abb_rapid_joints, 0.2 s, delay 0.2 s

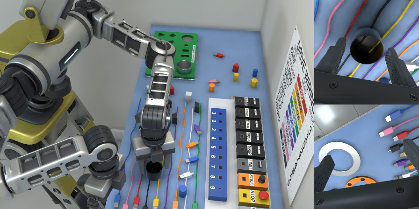R joints 102 72 -92 115 -82 97 -136, 380 -315 981, 0 0 -100, 0 100 0, 110. L joints 80 -9 -83 68 78 -94 22, 422 -120 890, 0 0 -100, 81 59 0, 63. Torso joints 376. Base. Camera 680 -759 1800, -26 68 -69, 93 36 0
T_ROB_R: MoveAbsJ [102.4,71.6,-92.4,115.0,-82.5,96.8,-136.3], vmax, fine, tool0;
T_ROB_R: g_MoveTo 110.0;
T_ROB_L: MoveAbsJ [80.0,-9.3,-83.1,68.3,77.7,-94.4,22.4], vmax, fine, tool0;
T_ROB_L: g_MoveTo 63.3;
Set_torso [376.4];
Set_base [0.0,0.0,0.0];

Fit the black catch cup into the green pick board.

T_ROB_L: MoveAbsJ [79.0,-9.1,-83.6,68.3,76.9,-93.2,22.3], vmax, fine, tool0;
T_ROB_L: g_MoveTo 23.3;
